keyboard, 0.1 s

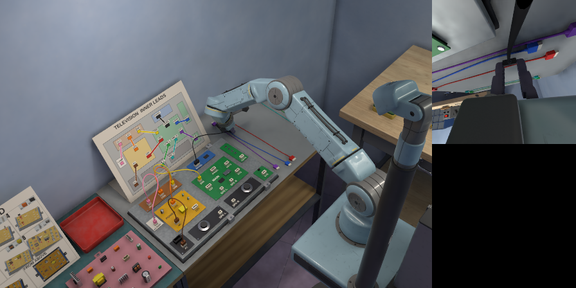R -28 1310 1363, 26 92 30, -62 -8 78, 20. Base. Camera 1343, -5 71 70, 100 7 0

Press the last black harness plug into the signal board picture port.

> a3 r8 s10 k2 e3 j2 x20
